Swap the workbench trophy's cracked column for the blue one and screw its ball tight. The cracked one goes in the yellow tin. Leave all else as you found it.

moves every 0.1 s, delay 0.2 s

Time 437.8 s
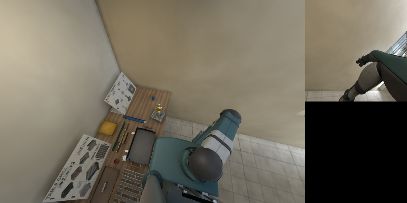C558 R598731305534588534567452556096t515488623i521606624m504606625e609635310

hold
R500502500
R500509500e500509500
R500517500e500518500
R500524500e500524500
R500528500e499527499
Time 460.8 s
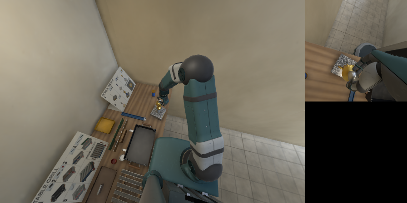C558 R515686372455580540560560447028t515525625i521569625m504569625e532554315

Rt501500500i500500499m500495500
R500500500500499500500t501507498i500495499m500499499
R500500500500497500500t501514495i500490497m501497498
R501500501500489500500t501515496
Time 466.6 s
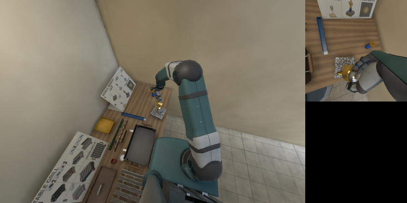C558 R514686373509580440489561579037t515521624i522573625m504573625e531564322

R506500498500557500500
R506501498500557500500
R506500497500557500500
R505500495500556500500
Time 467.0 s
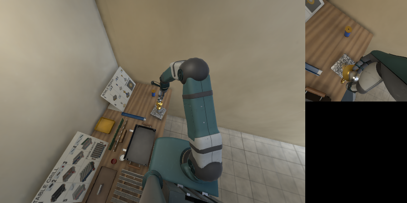C558 R514686373462580453550560562037t515521624i522573625m504573625e535560320

R503499494500554500500
R502500494500554500500
R501500494500553500500
R500500494500552500500
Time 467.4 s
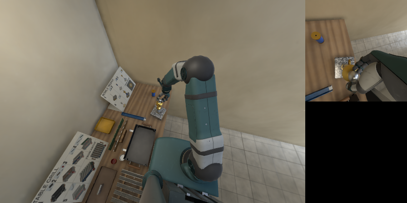C558 R515686373440580493579560509037t515521624i522573625m504573625e535557317

R499500495500550500500
R499500496500541500500
R499500497500530500500
R500500498500517500500
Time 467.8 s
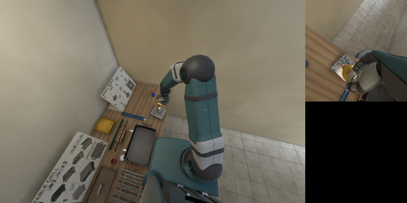C558 R515686372449580533567560457037t515521624i522573625m504573625e533554315

hold
R500500500
hold
Rt500506500i500495500m500496500
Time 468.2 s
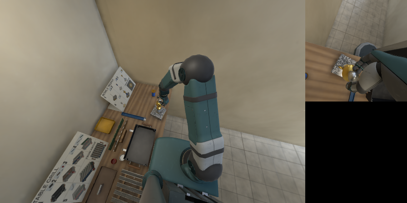C558 R515686372455580540560561447037t515521624i522573625m504573625e532554314

hold
R500500500500499500500t500506500m500496500
Rt500505500i500495500m500496500
R500500500500498500500t500499500i500495500m500496500
Rt500499500i499500500m500496500
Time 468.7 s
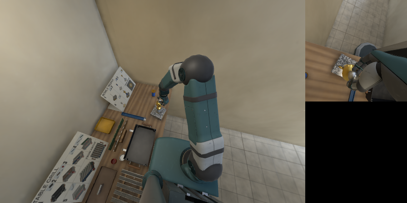C558 R515686372454580540560561448027t515526625i522568625m504568625e532554314

Rt500506499i499498499m500499500
R500500501500499500500t501515497i499493498m500498499
R500500501500497500500t501520495i500489497m500497498
R501500501500489500500t501514496i500491498
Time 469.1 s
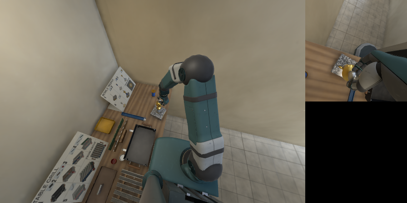C558 R515686372454580539561561449025t515527625i521567625m504567625e532554314

R502500502500479500500t501514496i500490498m500495499
R502500504500465500500t501514496m500495499
R501500505500455500500t501515496
R500500506500449500500t501516495i499489497m501495498
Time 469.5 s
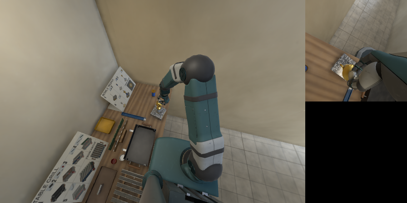C558 R515686373445580524573560469024t515528624i522567625m504567625e534555315

R499500507500447500500t501517495
R498500507500446500500
R497500506500446500500t501518495i499488497m500494498
R496500505500445500500t502520494i499487496m500493498
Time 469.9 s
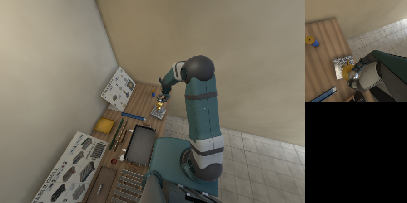C558 R515686373443580480576560526024t515528624i521567625m504567625e535558318

R495500505500444500500
R494500504500443500500
R493500502501443500500
R493500501501442501500
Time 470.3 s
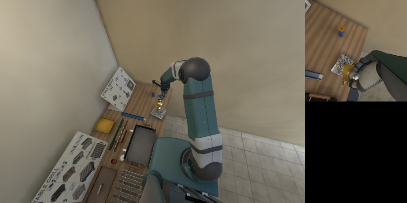C558 R514686373474579445535561571023t515528624i521566625m504566625e534562321

R493500500500442500500
R492500498500441500500
R493500497500441500500
R494500496500440500500
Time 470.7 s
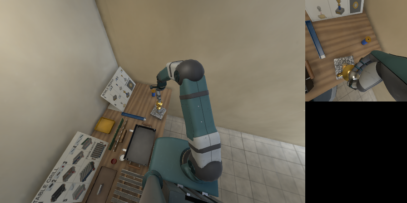C558 R513686373522580444471561574023t515527624i521566625m504566625e530564322

R495500495500440500500
R496500494500441500500
R497500493500442500500
R499500493500442500500
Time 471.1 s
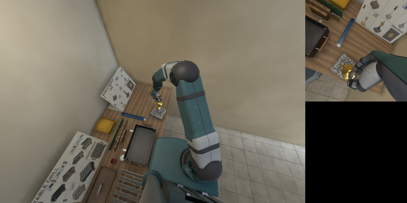C558 R513686372557580479425560527023t515527625i521566625m504566625e526563320

R500500493500443500500
R501499494500443500500
R503500494500444500500
R504500495500445500500
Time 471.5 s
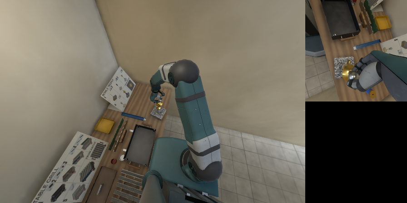C558 R514686372554580527428560464023t516527625i521566625m504566625e525560317

R504500496500448500500t499520494
R504500497500457500500
R503500498500468500500
R501500499499483500500
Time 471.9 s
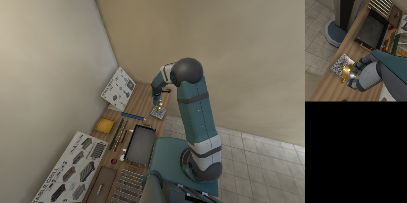C558 R514686372523580556469561427023t516527624i521566625m504566625e526556314

R500500499499494500500
hold
hold
R499500499500501500500t499515496i500491498m501496498
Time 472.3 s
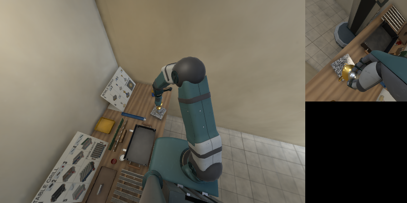C558 R514686372514580559481560422024t515527624i521566625m504566625e527556314

Rt500505499i500497499m500499499
R499500499500502500500t500499500i500501500m500501500
R499500499500504500500t500497500i499503500m500503500
R498500500500512500500t500495500i499505500m500505500
R498500500500522500500t499494500i500507500m500506500
R496500501500536500500i500504500
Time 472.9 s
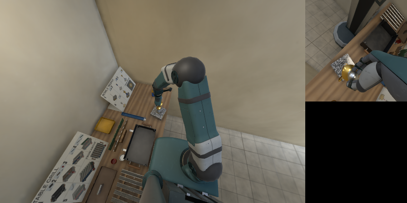C558 R514686372518580558476560424030t516524625i521569625m504569625e526556314

R495500502499547500500t500498500m500502500
R495500504499554500500
R496500505500556500500t500501500
R497500505500556500500
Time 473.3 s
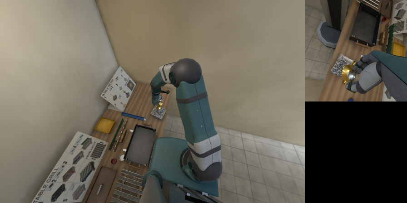C558 R513686372548580536436560452038t515520625i521573625m504573625e525559316

R498500506500557500500
R500500506500558500500
R501500507501559500500
R502500506500559500500
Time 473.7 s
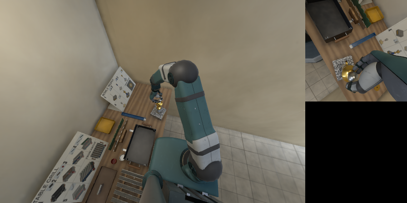C558 R513686372560580490421560513037t515520625i521573625m504573625e526563320

R503500506500559500500
R505500506500559500500
R506500504501559500500
R507500502501559500500
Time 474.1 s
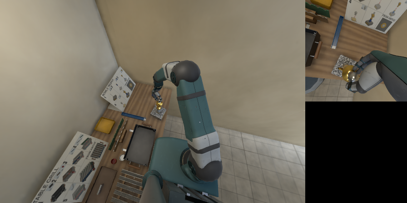C558 R513686373533579449457561567037t515521625i521573625m504573625e529564322

R506499501500559500500
R506499500500559500500
R506500499500558500500
R507500497500557500500
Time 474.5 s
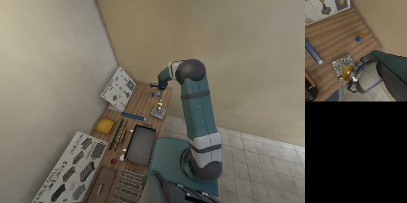C558 R514686373484580442521560577037t515521625i521573625m504573625e533562321

R506500496500556500500
R504500495500556500500
R503500495501555500500
R502500494500554500500
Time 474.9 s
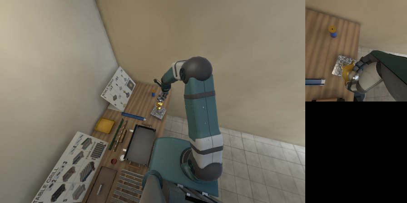C558 R515686373447580471570560538037t515521625i521573625m504573625e535558319

R501500494500553500500
R500500494500552500500
R499500495500550500500
R499500496500541500500
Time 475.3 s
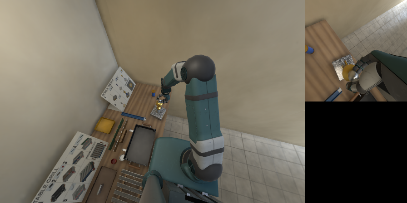C558 R515686373442580516577560480037t515521625i521573625m504573625e534555316

R499500497499530500500
R500500498499517500500
hold
hold
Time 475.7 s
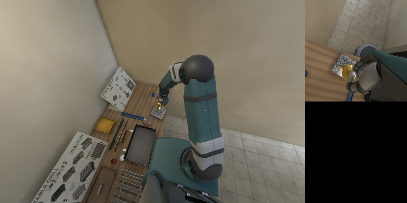C558 R515686372455580540560560448037t515521625i521573625m504573625e532554314

hold
R500500500500499500500t500506500i500495500m500495500
hold
R500500500500499500500t500506500i500495500m500495500
R500500500500498500500t500505500i500495500m500495500
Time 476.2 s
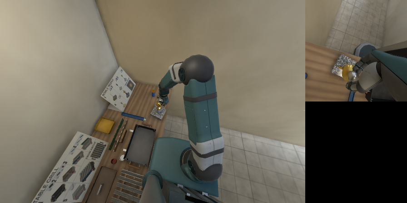C558 R515686372455580540560560447030t515524625i521570625m504570625e532554314

Rt500501500i500499500m500495500
R500500500500499500500m500495500
R500500500500499500500t500506498i500496499m500499499
R500500501500497500500t501514497i500491498m500498499
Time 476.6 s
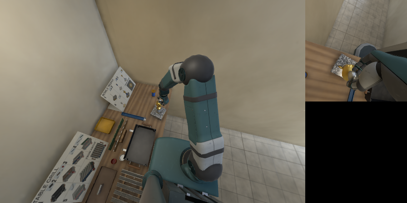C558 R515686372454580539561560449027t515525625i521569626m504566626e532554314

R501500502500489500500t501517495i500489497m500497498
R501500502500479500500m501496498
R502500504500466500500i499489497m501495498
R502500505500455500500
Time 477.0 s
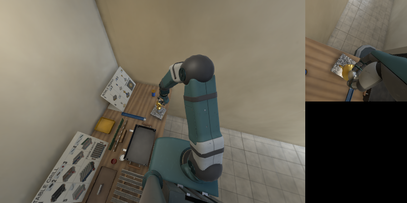C558 R515686372449580531568560459024t516528624i521568625m504566625e533555315

R501499506500449500500t501515496
R499499507500447500500t501517495i500488497
R498500507501447500500m500495498
R497499506501446501500t501518495i500487497m500494498
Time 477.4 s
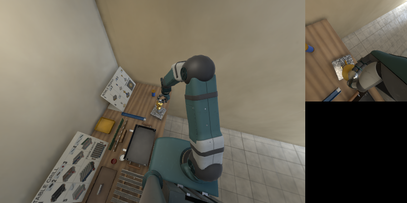C558 R515686373441580491579560511024t515528624i521567625m504566625e535557317

R496499506501445500500t502520494i499486496m500493498
R494500506500444500500
R493499504500443500500i499487496
R493499503500442500500
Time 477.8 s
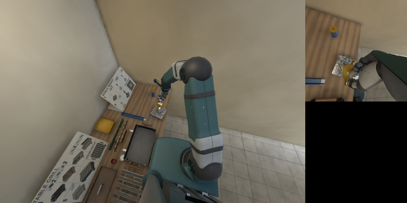C558 R514686373463580452549560563023t515528624i521566625m503565625e534560320

R492499502500442500500
R492499500501441500500
R492499498501441501500
R492499497500441500500
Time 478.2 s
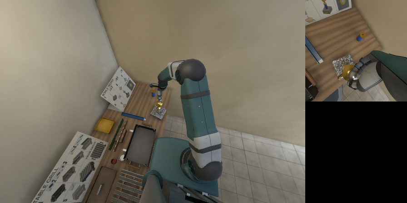C558 R514686373510580440487561578023t515527624i521566625m503565625e531563322

R493499496500441500500
R494499495500440500500
R495499494500440500500
R497499493500441500500
